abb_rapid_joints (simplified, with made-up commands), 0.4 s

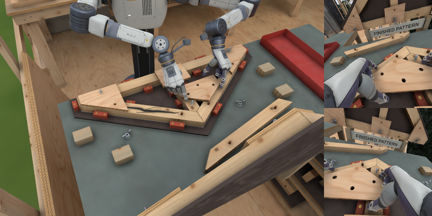R joints 103 3 -106 83 66 -51 99, 596 170 58, -2 39 -92, 100 6 0, 59, tips 15 -4 125, 15 97 125, 6 44 73, -10 40 65, -22 39 59. L joints 72 74 -70 123 50 -73 97, 544 312 59, 24 -31 -92, -80 -60 0, 60, tips 15 4 124, 15 -98 125, 7 -43 73, -10 -40 64, -21 -40 56. Torso joints 601. Camera 1254 7 817, -60 6 -80, 9 100 1
T_ROB_R: MoveAbsJ [102.5,3.2,-106.2,83.0,66.1,-50.7,98.9], v10, fine, tool0;
T_ROB_R: g_MoveTo 59.2;
T_ROB_R: Set_thumb [14.8,-4.0,124.5];
T_ROB_R: Set_index [14.7,96.9,125.4];
T_ROB_R: Set_middle [6.1,43.7,73.3];
T_ROB_R: Set_ring [-10.0,40.2,65.4];
T_ROB_R: Set_little [-21.7,39.3,58.8];
T_ROB_L: MoveAbsJ [72.4,73.8,-70.1,123.2,50.4,-72.8,97.1], v10, fine, tool0;
T_ROB_L: g_MoveTo 59.8;
T_ROB_L: Set_thumb [14.6,4.3,124.2];
T_ROB_L: Set_index [15.0,-97.5,125.3];
T_ROB_L: Set_middle [6.5,-43.5,73.4];
T_ROB_L: Set_ring [-9.8,-40.0,64.2];
T_ROB_L: Set_little [-21.5,-40.0,56.2];
Set_torso [601.0];

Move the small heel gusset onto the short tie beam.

T_ROB_R: MoveAbsJ [104.6,3.6,-103.8,82.4,69.6,-52.8,95.8], v80, fine, tool0;
T_ROB_R: g_MoveTo 59.6;
T_ROB_R: Set_thumb [14.9,-4.6,124.5];
T_ROB_R: Set_index [14.8,97.5,125.4];
T_ROB_R: Set_middle [6.1,43.7,73.4];
T_ROB_R: Set_ring [-10.1,40.1,65.9];
T_ROB_R: Set_little [-21.1,39.1,58.5];
T_ROB_L: MoveAbsJ [76.1,73.2,-66.9,122.7,55.6,-77.4,94.2], v100, fine, tool0;
T_ROB_L: Set_thumb [14.7,4.7,124.2];
T_ROB_L: Set_index [14.3,-98.3,125.3];
T_ROB_L: Set_middle [6.5,-43.6,73.8];
T_ROB_L: Set_ring [-9.9,-39.9,65.5];
T_ROB_L: Set_little [-21.6,-39.7,58.2];
